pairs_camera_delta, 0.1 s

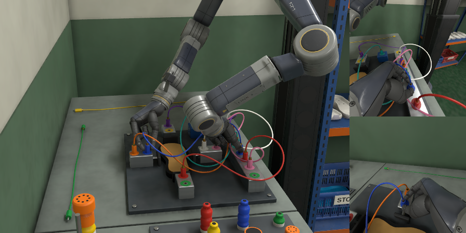R -82 84 1185, 14 94 -30, -99 11 -11, 5, tips 13 32 125, 18 59 126, 6 45 63, -10 43 56, -22 41 51. L 181 83 1171, 60 70 39, 14 39 -91, 5, tips 15 -32 124, 16 -61 125, 7 -44 71, -10 -40 62, -21 -40 57. Base. Camera 593, 0 -93 -38

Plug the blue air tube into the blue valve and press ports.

R: position x=-2 y=-26 z=+6 rotation rx=-0.1 ry=+0.0 rz=+0.0 grip=+8 thumb thumb_x=+1 thumb_y=-6 thumb_z=-1 index index_x=-2 index_y=+7 index_z=-1 middle middle_x=+0 middle_y=-1 middle_z=+4 ring ring_x=+0 ring_y=-2 ring_z=+3 little little_x=+0 little_y=-1 little_z=+2 | L: position x=-16 y=-20 z=-9 rotation rx=+0.0 ry=+0.0 rz=+0.0 grip=+9 thumb thumb_x=+0 thumb_y=+5 thumb_z=+1 index index_x=-1 index_y=-8 index_z=+0 middle middle_x=+0 middle_y=+0 middle_z=+3 ring ring_x=+0 ring_y=+0 ring_z=+2 little little_x=+0 little_y=+0 little_z=+2 | base forward=+0 left=+0 turn_left=+0.0
